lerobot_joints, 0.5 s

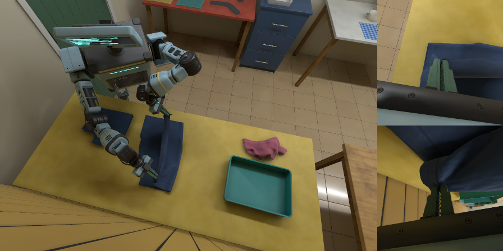R joints 91 1 -41 47 46 -56 -19, 768 -12 104, 56 44 -70, -69 72 -10, 4. L joints 141 20 -117 125 83 -97 -24, 429 168 157, 34 51 -79, 83 -56 0, 3. Torso joints 406. Base. Camera 1033 61 1126, -43 19 -88, 35 94 3
{"right_j1.pos": 91.0, "right_j2.pos": 0.6, "right_j3.pos": -41.3, "right_j4.pos": 46.5, "right_j5.pos": 45.8, "right_j6.pos": -55.8, "right_j7.pos": -19.4, "right_grip.pos": 4, "left_j1.pos": 140.6, "left_j2.pos": 19.9, "left_j3.pos": -116.6, "left_j4.pos": 125.0, "left_j5.pos": 83.4, "left_j6.pos": -97.4, "left_j7.pos": -24.0, "left_grip.pos": 3, "t1.pos": 406.1, "forward.pos": 0.0, "left.pos": 0.0, "turn_left.pos": 0.0}

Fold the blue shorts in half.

{"right_j1.pos": 95.5, "right_j2.pos": -5.9, "right_j3.pos": -41.0, "right_j4.pos": 33.8, "right_j5.pos": 47.1, "right_j6.pos": -51.5, "right_j7.pos": -24.1, "right_grip.pos": 0, "left_j1.pos": 141.9, "left_j2.pos": 23.7, "left_j3.pos": -119.0, "left_j4.pos": 126.1, "left_j5.pos": 82.0, "left_j6.pos": -96.2, "left_j7.pos": -25.7, "left_grip.pos": 0, "t1.pos": 406.2, "forward.pos": -10.2, "left.pos": -15.9, "turn_left.pos": -1.2}
